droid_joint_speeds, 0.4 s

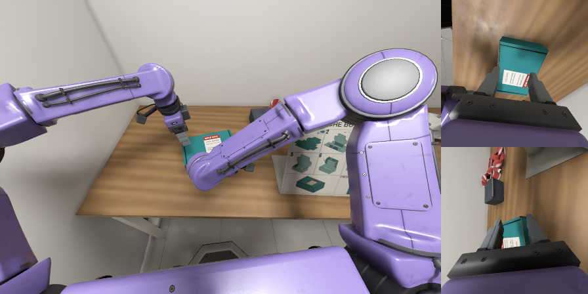R joints 129 8 58 123 -58 -119 62, 437 -105 145, 61 -55 -57, -74 -11 -67, 50. L joints 124 31 66 96 -33 -89 1, 508 81 192, 4 -15 -99, 99 15 1, 60. Torso joints 714. Base. Camera 126 -7 584, 62 -7 -78, -11 -99 0

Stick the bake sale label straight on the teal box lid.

[0.00, -0.01, 0.00, -0.01, 0.01, 0.00, 0.00, 0.47, 0.00, 0.01, -0.01, 0.01, 0.00, 0.00, -0.01, 0.36, 0.000, 0.000, 0.000, 0.000]
